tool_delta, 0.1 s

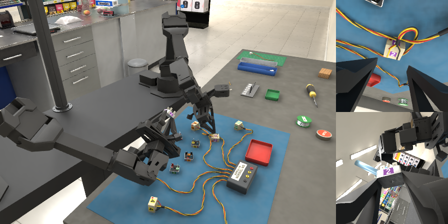R -3 407 647, 23 -29 93, 62 78 9, 28. L 164 519 750, 51 86 -5, 9 0 100, 41. Camera 575, 0 52 86, 100 0 0

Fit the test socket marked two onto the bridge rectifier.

R500500500500500500490 L506499516
